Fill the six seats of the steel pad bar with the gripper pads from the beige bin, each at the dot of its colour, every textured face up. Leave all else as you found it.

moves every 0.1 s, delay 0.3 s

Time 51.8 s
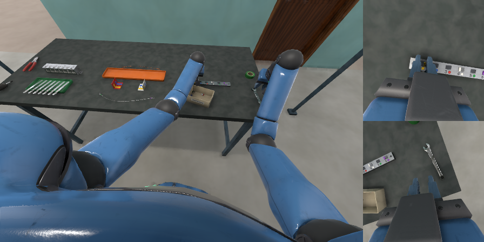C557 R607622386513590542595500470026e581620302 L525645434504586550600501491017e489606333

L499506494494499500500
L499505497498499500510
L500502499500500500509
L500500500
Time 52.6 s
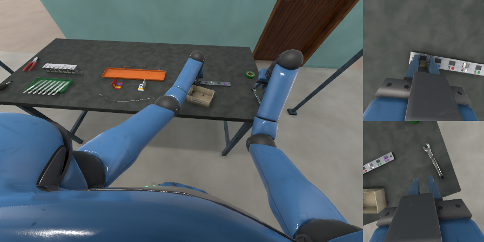C557 R607622386513590542595500470026e581620302 L525649431504592539600499492027e489602335

L500498500507500500500
L500497500509500499500
L499498499506500499500
hold
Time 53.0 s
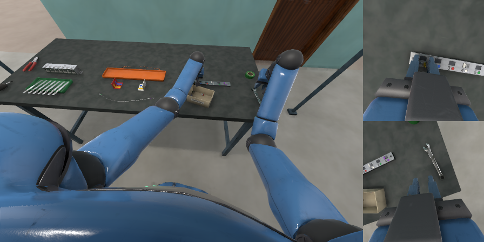C557 R607622386513590542595500470026e581620302 L525649431503591542600500492026e489605334

L500500500
L500500500500500500487
hold
hold
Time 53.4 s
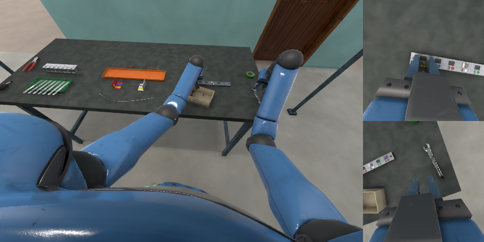C557 R607622386513590542595500470026e581620302 L525648431504587550600500492026e488611330

L500500500
L500500500500500500493
hold
L500499500
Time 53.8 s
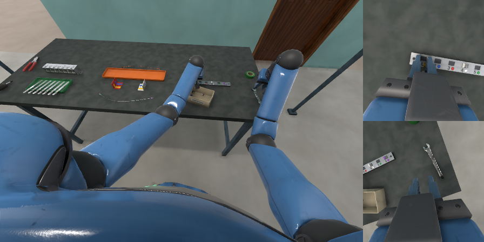C557 R607622386513590542595500470026e581620302 L525648431504587550600500492017e488611330

L500496502
L501492505
L501492507
L500495508
L500498505
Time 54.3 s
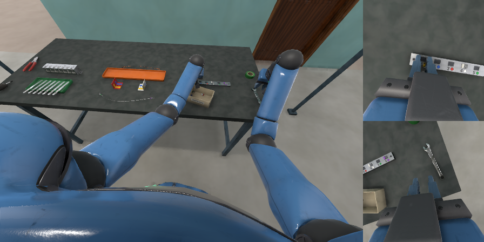C557 R607622386513590542595500470026e581620302 L525647431504587550600500492017e488610331

L500499502
hold
hold
L500500500499500500500
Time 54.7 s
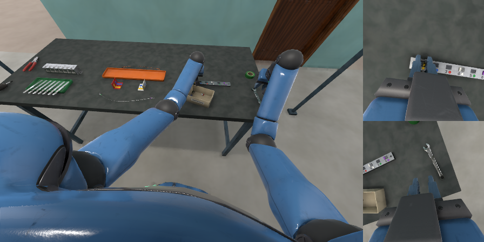C557 R607622386513590542595500470026e581620302 L525646434504587549600500492017e489606333

L500502500496500501500
L500505501492500501500
L500506501491500501500
L500505500494500501500
L500503499
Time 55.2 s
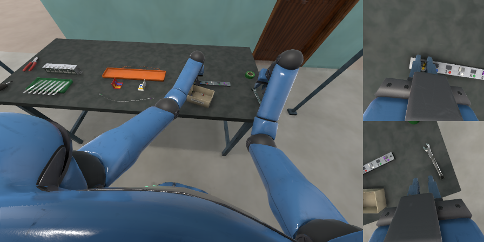C557 R607622386513590542595500470026e581620302 L525647434504589546600500492017e490600336

L500501500
L500500501501500499500
L500500501506500499500
L500500500511500499500
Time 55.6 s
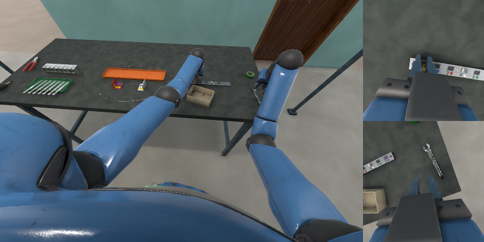C557 R607622386513590542595500470026e580620302 L525649434503592539600501492017e490594339

L500501498509500499500
L500501499504500500500
hold
hold
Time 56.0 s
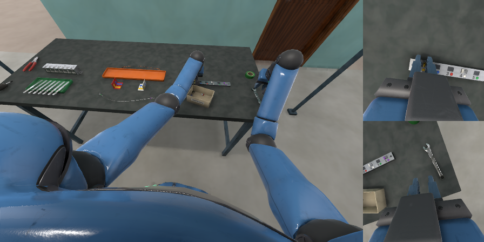C557 R607622386513590542595500470026e581620302 L525649435504588547600500492017e489603335

L500500499500500500510
L500500499500500500509
hold
hold
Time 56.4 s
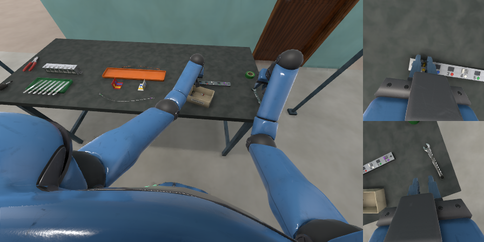C557 R607622386513590542595500470026e581620302 L525649435504587550600500492017e489606333

hold
L500495499
L500489498500501500500
L500481488496504501500
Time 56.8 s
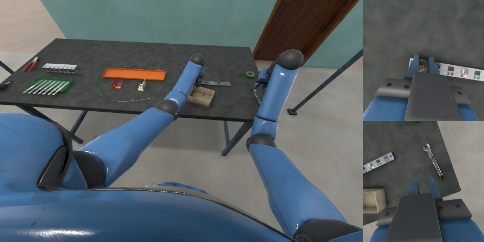C557 R607622386513590542595500470026e581620302 L525649435504587550600500492026e489606333

L500474476492508503474
L500474468490510503500
L500480463488511503500
L500490460487512503500
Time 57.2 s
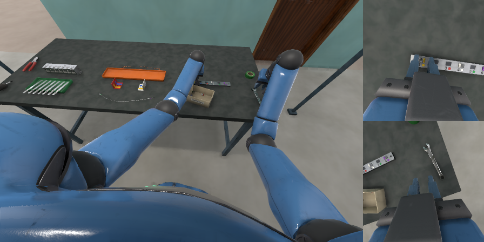C557 R607622386513590542595500470026e581620302 L525643431505589546599501488019e489606333

L501498458487513503500
L501502464490511502500
L501502474493508501500
L500501485495504500500
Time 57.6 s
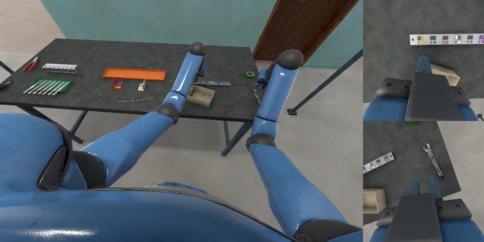C557 R607622386513590542595500470026e581620302 L525636414507595529595502470000e489610331

hold
hold
hold
L500504500498500501500
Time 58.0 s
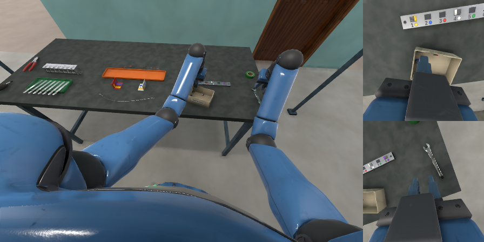C557 R607622386513590542595500470026e581620302 L525637405509598519592499461000e488613328

L499510501496500502500
L498517502493501504500
L497523502491501505500
L497524503491501505500
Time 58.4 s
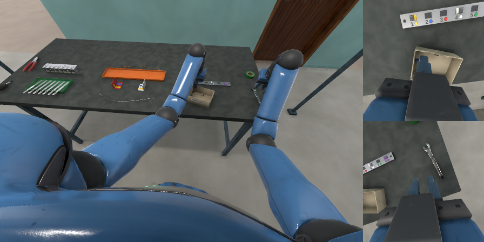C557 R607622386513590542595500470026e581620302 L525638405508598517592499461000e488613329

L498522502492501504500
L498515500495500502500
L499508500498500501500
L500503499
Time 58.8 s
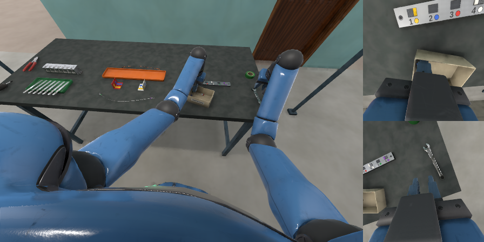C557 R607622386513590542595500470026e580620302 L524648406501600503591501459000e490606332

L501501497
L502501494
L503501493
L503501493
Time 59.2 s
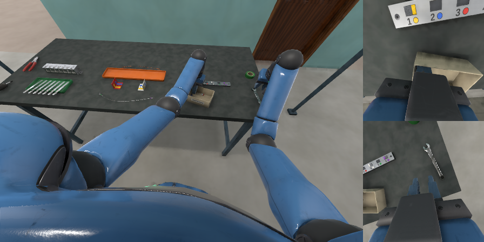C557 R607622386513590542595500470026e581620302 L524652406499600500591501459000e490603334

L503501493
L503501493
L503501493
L502501493
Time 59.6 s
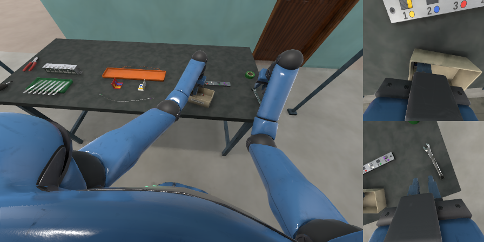C557 R607622386513590542595500470026e581620302 L525652403499600500591501459000e490606333

L502501492
L503501492
L503501493
L502501495
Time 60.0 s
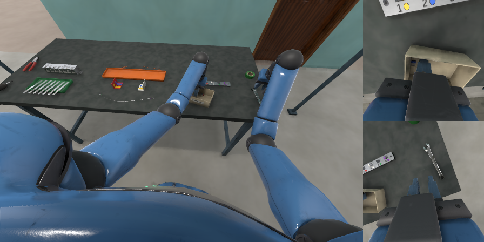C557 R607622386513590542595500470026e581620302 L526652400499600501591501459000e491609331

L502500496
L501498497
L500495500500500499526
L500495504501500499500
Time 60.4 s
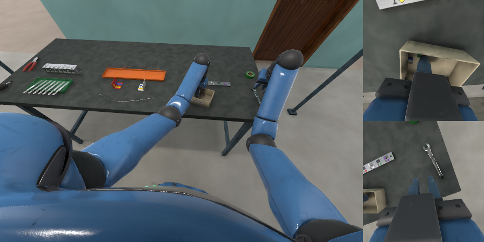C557 R607622386513590542595500470026e581620302 L528652398499600500591501459000e491611329

L500496506503500499500
L500496511506500497500
L500495514508500496500
L500495512507500497500
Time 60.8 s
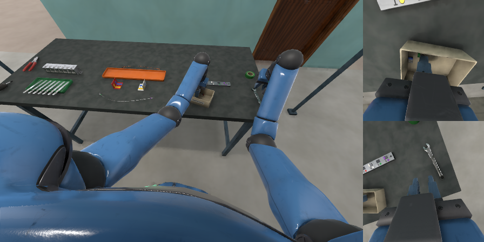C557 R607622386513590542595500470026e581620302 L528650398500600501591500459000e491611329

L500497508504500498500
L500498504502500499500
L500499501
hold
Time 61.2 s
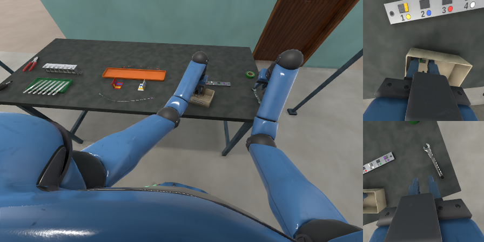C557 R607622386513590542595500470026e581620302 L528648404505599511591500459026e490612328

hold
R491501502 L500494500
R480503504 L500486500
R469506507500501500500 L498474500
R460507509500502500500 L493466501501499500500
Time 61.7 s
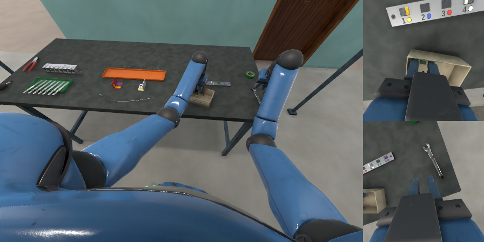C557 R605622386513590542595500470026e580620302 L528647404505599512591500459026e490612329

R455507510500502500500 L480470505504497499500
R455507510 L467480509506495499500
R455508510500501500500 L460486511506493499500
R455508510500502500500 L457488511506493499500
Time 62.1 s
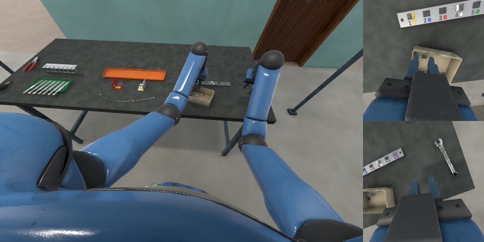C557 R591624389514590542595500468026e573621303 L525636405506599514592501460026e490609330

R456508510500502500500 L456489512507493498500
R456507510 L456489512508493498500
R455507510500501500500 L455488511507493498500
R456507510500502500500 L455488511507493498500
